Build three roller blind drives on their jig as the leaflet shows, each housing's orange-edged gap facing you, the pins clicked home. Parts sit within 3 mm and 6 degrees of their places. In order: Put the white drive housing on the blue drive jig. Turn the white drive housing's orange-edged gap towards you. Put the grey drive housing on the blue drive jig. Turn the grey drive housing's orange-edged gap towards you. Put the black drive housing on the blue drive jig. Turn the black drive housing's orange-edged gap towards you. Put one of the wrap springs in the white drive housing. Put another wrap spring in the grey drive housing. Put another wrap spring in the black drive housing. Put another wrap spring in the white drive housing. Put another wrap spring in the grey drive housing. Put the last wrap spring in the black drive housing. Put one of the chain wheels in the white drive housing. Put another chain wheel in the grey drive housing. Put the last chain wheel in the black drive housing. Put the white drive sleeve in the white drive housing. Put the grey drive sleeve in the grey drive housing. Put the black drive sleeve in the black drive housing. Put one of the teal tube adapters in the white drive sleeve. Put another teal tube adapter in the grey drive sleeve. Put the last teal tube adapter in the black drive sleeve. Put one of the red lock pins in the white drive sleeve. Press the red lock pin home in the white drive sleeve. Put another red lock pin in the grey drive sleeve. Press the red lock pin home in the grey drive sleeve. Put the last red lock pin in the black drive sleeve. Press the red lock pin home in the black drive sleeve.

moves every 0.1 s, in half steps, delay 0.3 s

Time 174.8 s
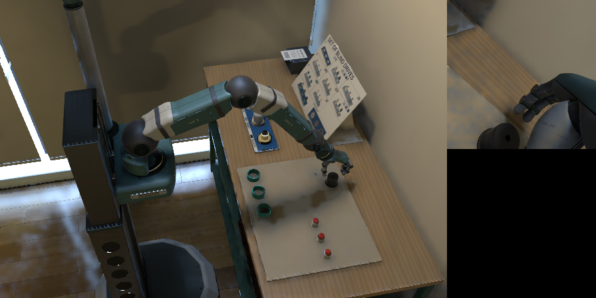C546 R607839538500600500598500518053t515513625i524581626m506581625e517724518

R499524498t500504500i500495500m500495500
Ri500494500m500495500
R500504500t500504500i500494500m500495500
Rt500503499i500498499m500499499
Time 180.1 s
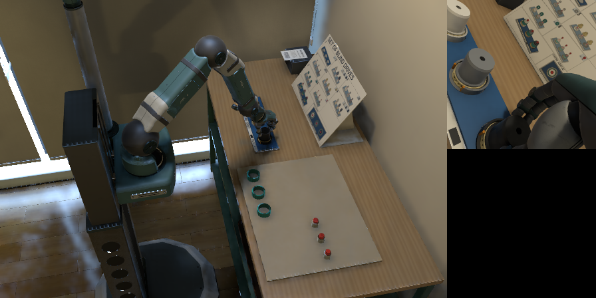C546 R546840597500600500577500563036t516521624i524572625m507572625e495709550

R499480498t500490500i500511500m500511500
R500472496t500488500i500513500m500513500
R497454484500502500500t500491500i500509500
R489438463500504500500m500504500
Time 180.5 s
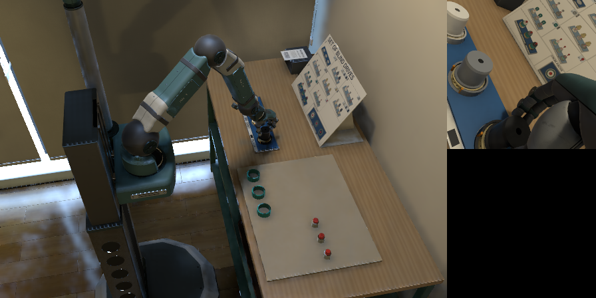C546 R545838597500600500577500563042t515518624i524575625m507575625e494707549

R481442434500508500500t500499500
R475458410500512500500
R473478395500514500500
R472490389498516501500
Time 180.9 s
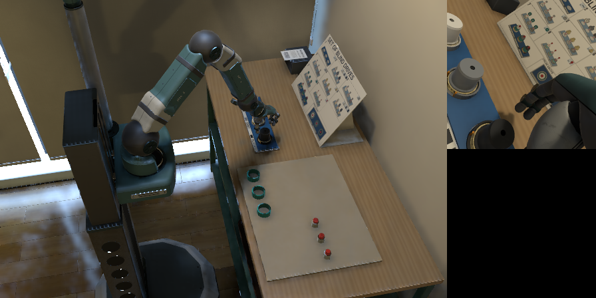C546 R544828592500600500579500562064t515507624i524586626m507586625e489697542

R474504388498518501500
R478516388498522501500
R484538394498522501500
R488556408498520501500
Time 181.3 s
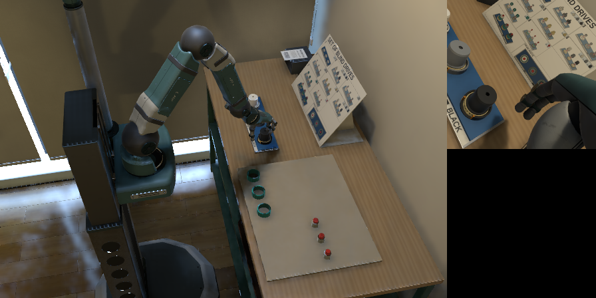C546 R538824570501600500585499553064t515507624i524586626m507586625e486690532

R487568433498514501500
R485566456498508501500
R488550475
R490532485
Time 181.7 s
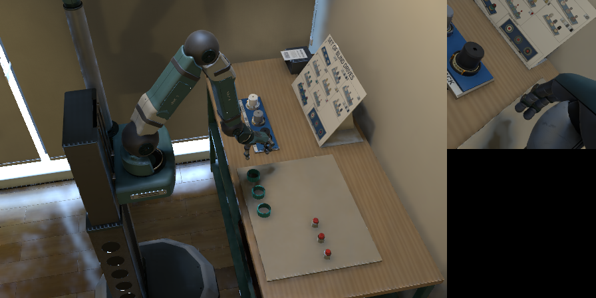C546 R534832551500600500592500540064t515507624i524586626m507586625e494695528

R495516494
hold
hold
hold
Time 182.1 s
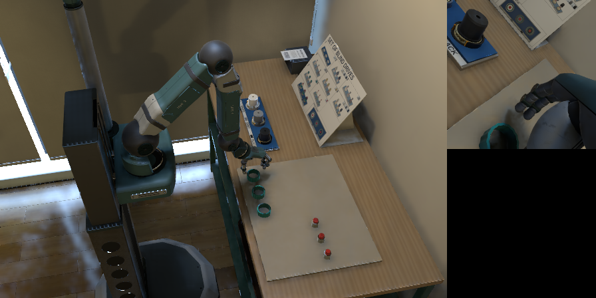C546 R532842546500600500592500538064t515507624i524586626m507586625e500701529

R501516497t500505500i500495500m500495500
R501532497502502499500
R499534498i500495500m500495500
R500522500500500500500t500504500i500495500m500495500
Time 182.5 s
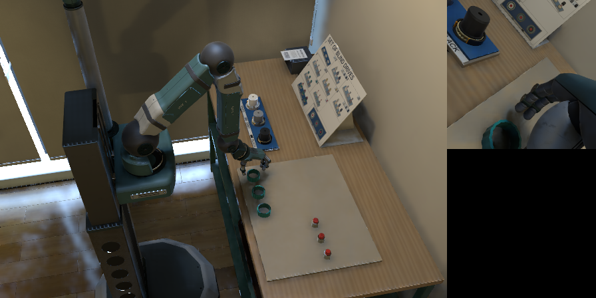C546 R532843546500600500592500538062t515508625i524585626m507585625e501702529

R500510500t500504500i500495500m500495500
Rt500504500i500495500m500495500
Rt500504500i500495500m500495500
Rt500499500i500498500m500499500
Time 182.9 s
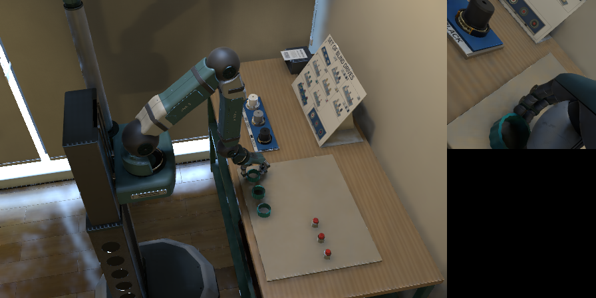C546 R532848546500600500593500538049t515514625i524578626m507578625e504707531

Rt500505499i500498499m500498499
Rt500511499i499496499m500496499
Rt501515498i499494499m500494498
Rt501513498
R500492500t501514498i499492499m499493498
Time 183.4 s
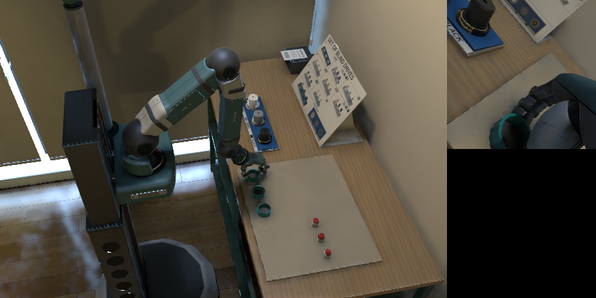C546 R532848546500600500593500538046t515515624i524575625m507576625e504707531

R501480502
R503460510500498500500
R504446522500494500500
R502438550500488500500
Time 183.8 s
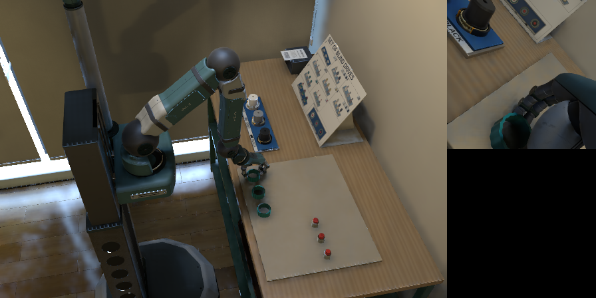C546 R532847546500600500593500538044t515516624i524575625m506575625e503706530

R499438579500480500500
R500450600500476500500
R501464611500476500500
R503476615501478502500
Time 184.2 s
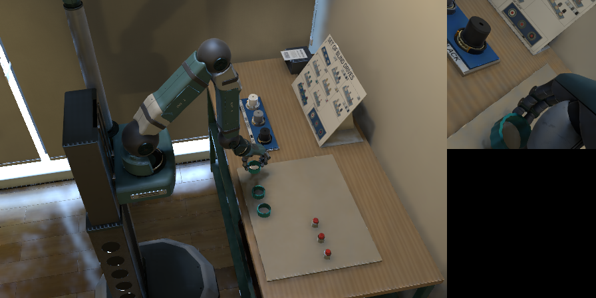C546 R532836553500600500590500543044t515516624i524575625m506575625e493695531

R502484617501478502500
R502490617500478500500
R500492618502480499500
R500496618502482499500
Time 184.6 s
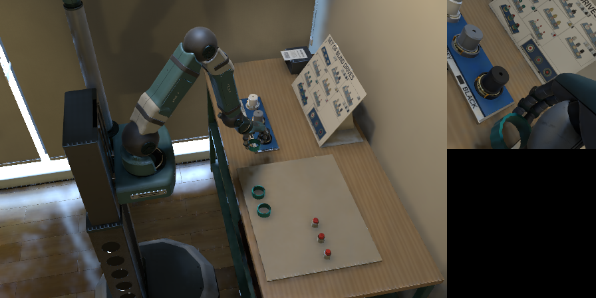C546 R533829575500600500581501558044t515516624i524575625m506575625e486694539

R502498617502482499500
R502500617502484499500
R502502617502486499500
R501502615500486500500
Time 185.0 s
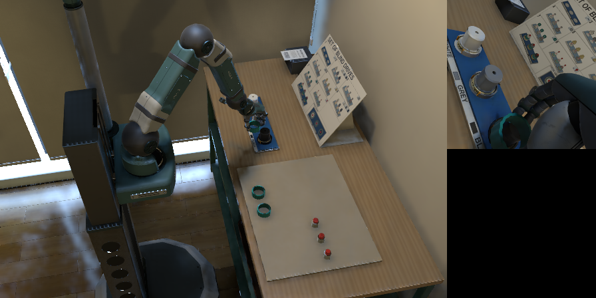C546 R534828599500600499572501569044t515516624i524575625m506575625e485699548

R501504615500486500500
R502506617502488499500
R502508613502490499500
R501510598502490499500
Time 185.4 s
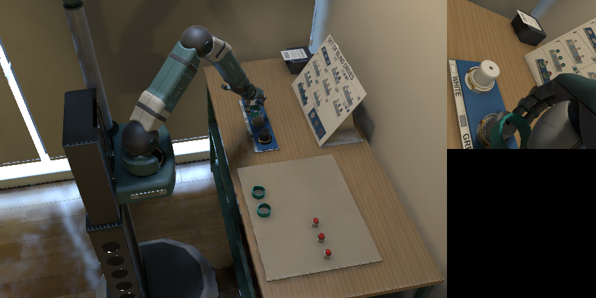C546 R535828623500600499564501577044t515516624i524575625m506575625e484707558

R501512580502492499500
R500514554
R500514531502498499500
R500508513
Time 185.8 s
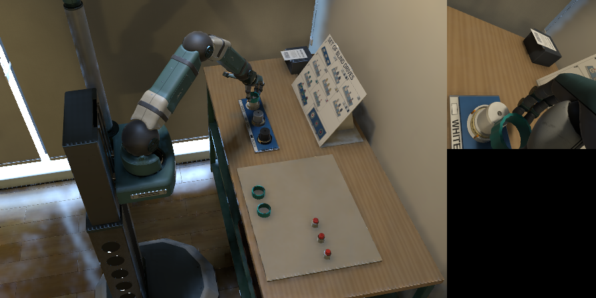C546 R535830645500600499558501582044t515516624i524575625m506575625e484719567

hold
R500500500
hold
hold
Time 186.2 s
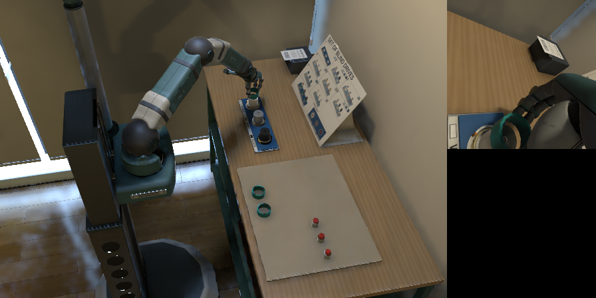C546 R535832651500600500556500583044t515516624i524575625m506575625e484723569

R502506499
R502512499
R501516497t500513498m501494499
R500516500
R500522500
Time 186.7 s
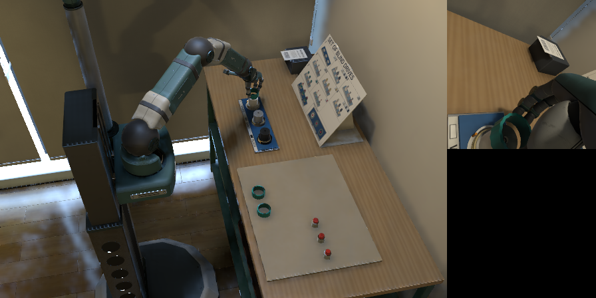C546 R536834651500600500557500583044t515516624i524575625m506575625e484724569

R498528501
R498534501
R500532500
R499524498
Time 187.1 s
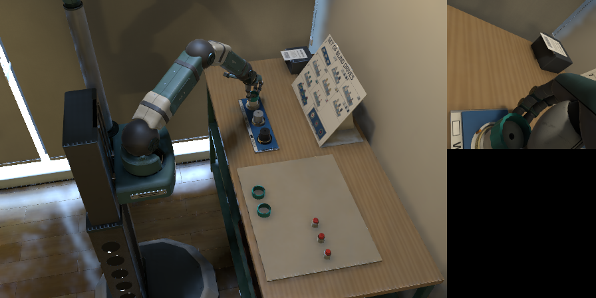C546 R536838651500600500557500583044t514516624i524575625m507576625e485727571

R500512500
hold
hold
hold
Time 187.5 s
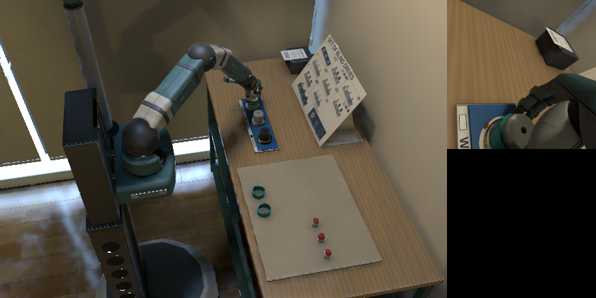C546 R535843651500600500556500583044t514516624i524575625m507576625e486731572

Rt500507499i500496499m500497499
R499496498t500499500i500499500m500499500
R499492498t500498500i500502500m500502500
R500484500t500496500i500505500m500505500
R500468500t500492500i500511500m500511500
R501452497t501493500
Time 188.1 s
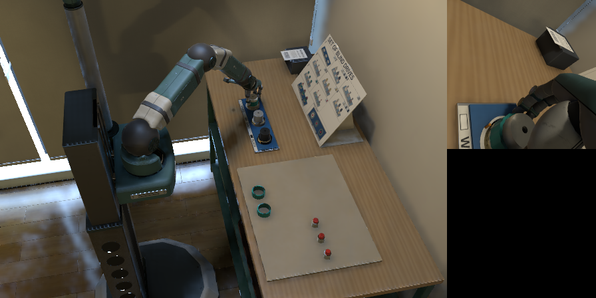C546 R535843651500600500556500583047t514514624i524575625m507576625e486730571

R501438479500502500500t501496500m500505500
R498434456500504500500
R499438427500508500500
R500452404498510501500
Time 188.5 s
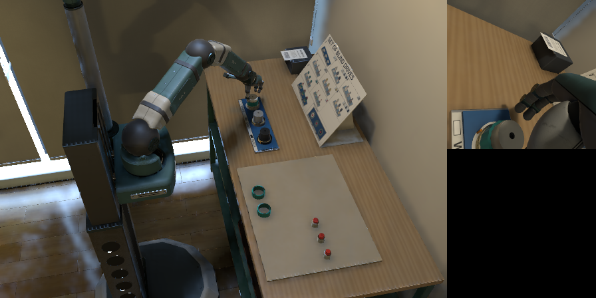C546 R536834650500600500557500582064t515507624i524586625m507586625e484723569

R501466393498512501500
R502478387498512501500
R501484386498514501500
R501490384498514501500
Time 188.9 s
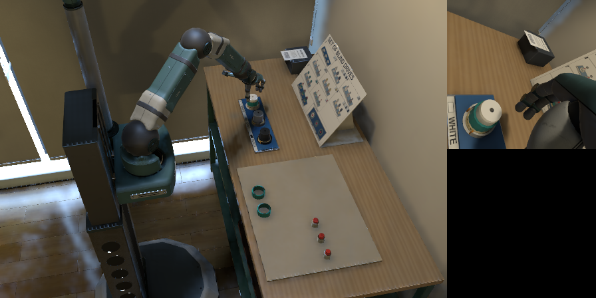C546 R535823632500600501562499578064t515507624i524586625m507586625e483707559

R501492381498516501500
R501496381498516501500
R501498381498518501500
R503500380498518501500
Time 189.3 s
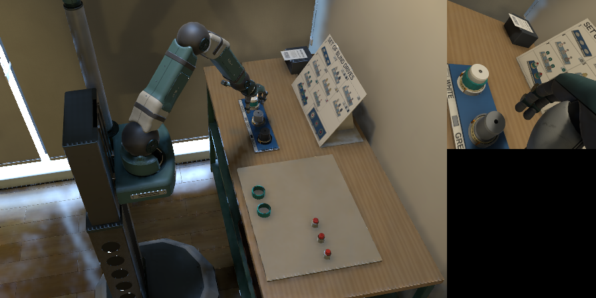C546 R535820608500600501570499572064t515507624i524586625m507586625e482696548

R504500382498520501500
R503502380498522501500
R503506380498524501500
R503510380498524501500
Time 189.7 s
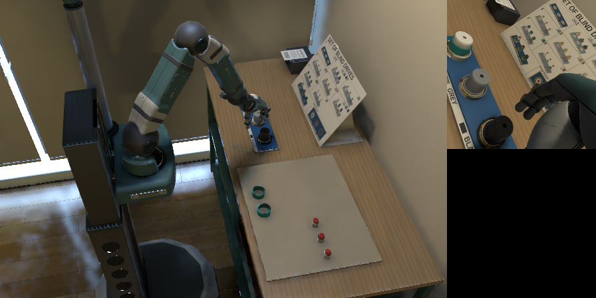C546 R535820584500600501579500562064t515507624i524586625m507586625e482690537

R506512381498526501500
R508518380500526500500
R512524380499528498500
R513532382497528499500
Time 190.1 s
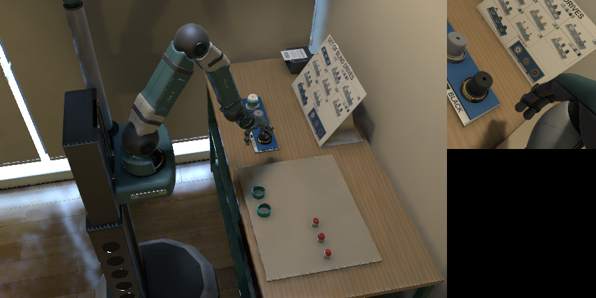C546 R535821561500600501588500547064t515507624i524586625m507586625e483687528

R509544388498528501500
R505556397498526501500
R499562420500520500500
R495562445500514500500
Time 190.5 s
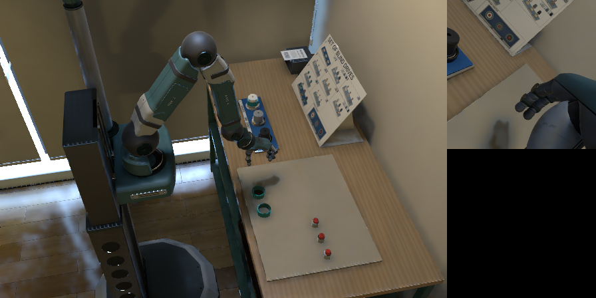C546 R537828538500600501596500529064t515507624i524586625m507586625e490690520

R493550468
R493536481
R496518491499500498500
hold
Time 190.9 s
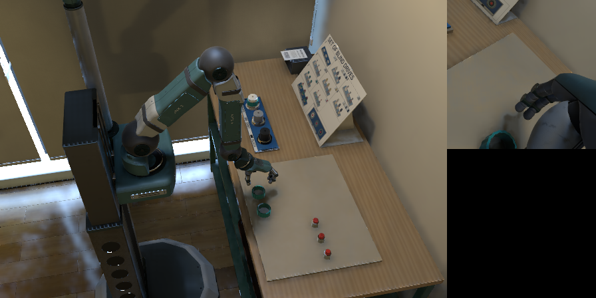C546 R536840526500600500598500518064t515507624i524586625m507586625e502699516

R502500499500500500500
hold
hold
R501518497t500506500i500495500m500495500
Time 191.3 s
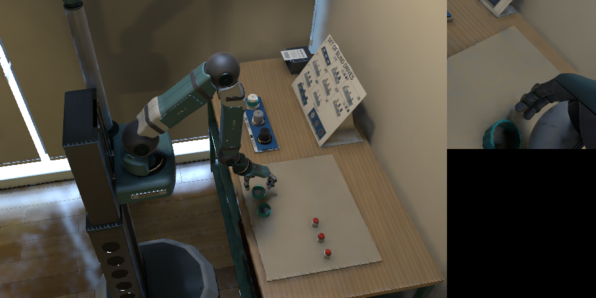C546 R535842525500600500598500518064t515507624i524586625m507586625e504701516

R501534497
R502534499t500506500i500495500m500495500
R500522500t500505500i500495500m500495500
R499510498t500504500i500495500m500495500
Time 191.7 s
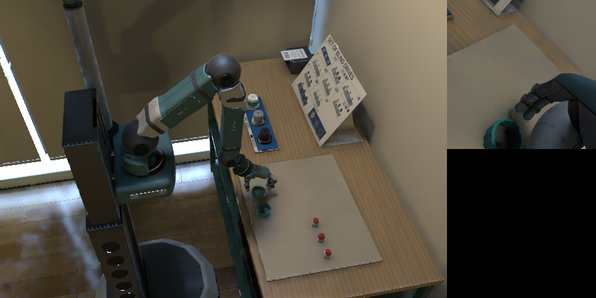C546 R535845525500600500598500518057t515511624i524583625m507583625e506705516

Rt500504500i500495500m500495500
Rt500504500i500495500m500495500
R500500500t500501500i499500500m500499500
Rt500506499i499498500m500498499
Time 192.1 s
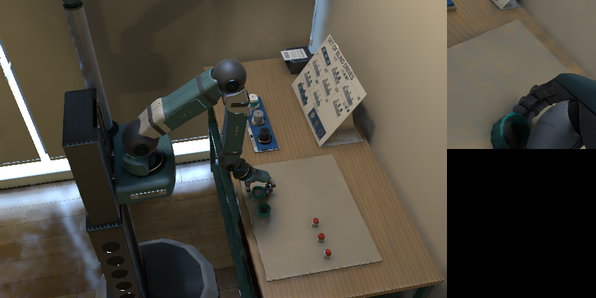C546 R535848525500600500598500518047t515515624i524577625m507577626e509708516

Rt500511498i499496499m499496498
Rt501514498i500494499m499494498
R500498500t501512498
R500490500t501513498i500493499m500492498
R503480501i499493499
R508464507m500493499
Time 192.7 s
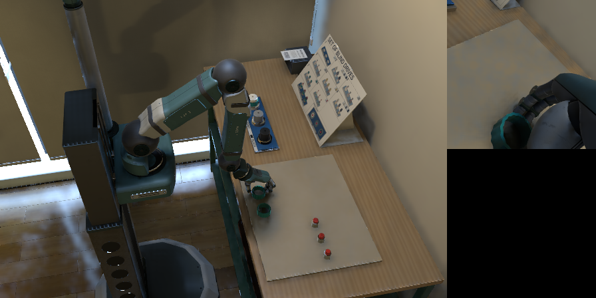C546 R535848525500600500598500518045t515517624i524576625m506577625e508707516

R512450521500496500500
R514440547500488500500
R513440572500480500500
R508448592500476500500
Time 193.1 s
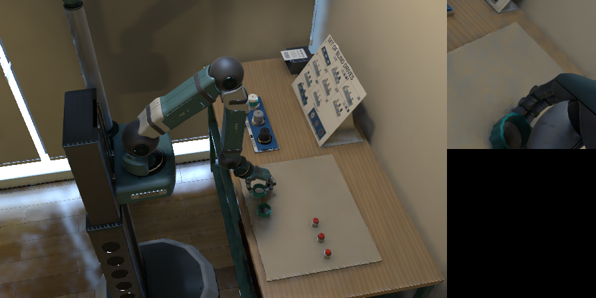C546 R537843526500600500598500518044t515517624i524576625m506576625e503701517

R501462602501474502500
R496474609501474502500
R492482611500474500500
R493488613502474499500
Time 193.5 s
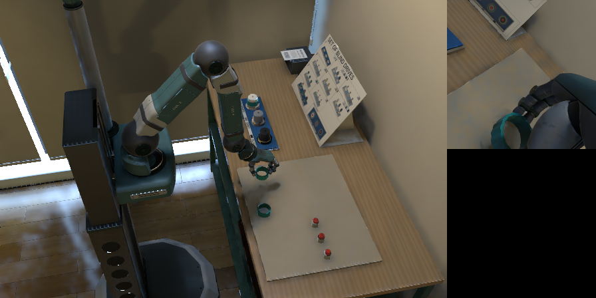C546 R539832541500600500595500532044t515517624i524576625m506576625e493693523

R496492614502476499500
R500496614501478502500
R502500613501478502500
R502500613502480499500
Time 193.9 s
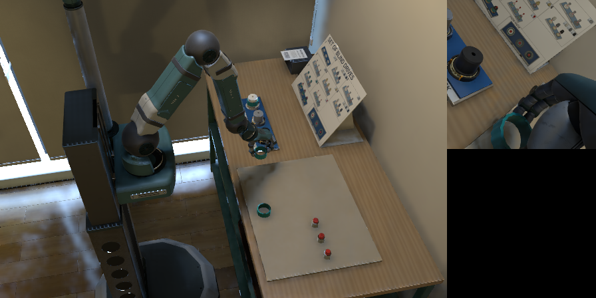C546 R538828563500600500587500549044t515517624i524576625m506576625e489693533

R502502613502482499500
R502502613502482499500
R502504613502484499500
R504504612502484499500
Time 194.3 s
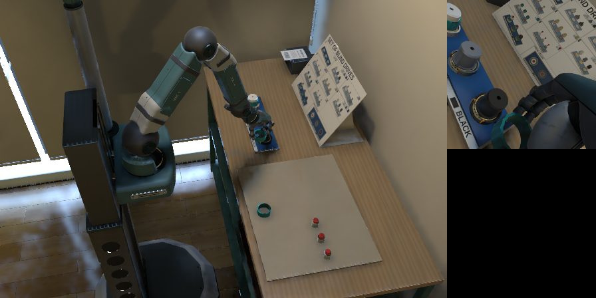C546 R539828586500600500579500562044t515517624i524576625m506576625e487697543

R504506607500486500500
R502510595500488500500
R501512578502492499500
R501514551502494499500
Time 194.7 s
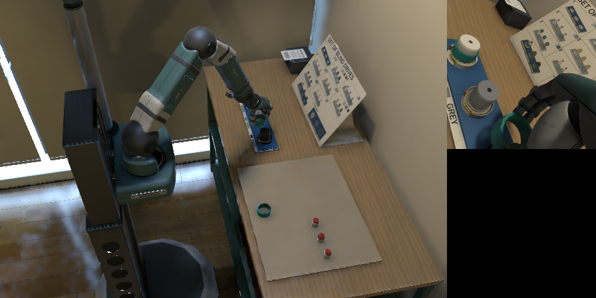C546 R540829609500600499571500571044t515517624i524576625m506576625e487704552

R499514530
R500510513
hold
hold
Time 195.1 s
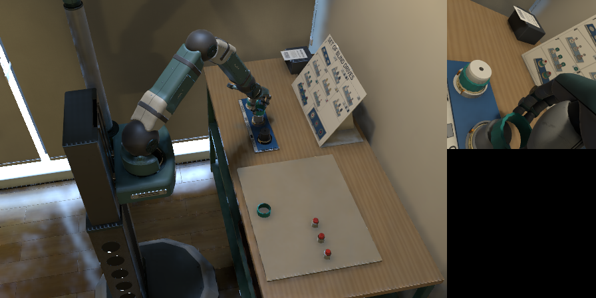C546 R540832623500600499566501575044t515517624i524576625m506576625e487710558

hold
R496504497
R495510498
R496516500t500513498
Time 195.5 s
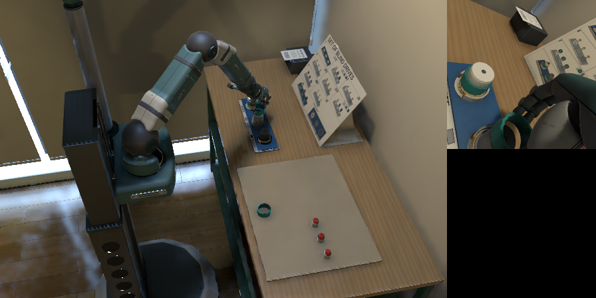C546 R541832624500600500566500575044t515517624i524576625m506576625e488711558

R498518501
R502522499
R502528499
R502532499
